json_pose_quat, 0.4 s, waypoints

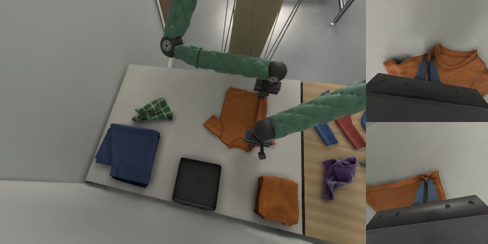R 520 71 14, 0 0 -100, 9 100 0, 6. L 788 47 14, 0 0 -100, -9 -100 0, 6. Base. Camera 1038 -136 881, -32 -19 -93, -21 97 -13
{"right": {"position": [0.520, 0.071, 0.014], "rotation": [0.000, 0.043, 0.999, 0.002], "gripper": 0.006}, "left": {"position": [0.788, 0.047, 0.014], "rotation": [0.000, -0.999, 0.043, 0.000], "gripper": 0.006}, "base": [0.000, 0.000, 0.000]}

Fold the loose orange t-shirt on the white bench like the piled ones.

{"right": {"position": [0.520, 0.068, 0.017], "rotation": [0.000, 0.042, 0.999, 0.000], "gripper": 0.007}, "left": {"position": [0.788, 0.045, 0.014], "rotation": [-0.001, -0.999, 0.043, 0.001], "gripper": 0.007}}
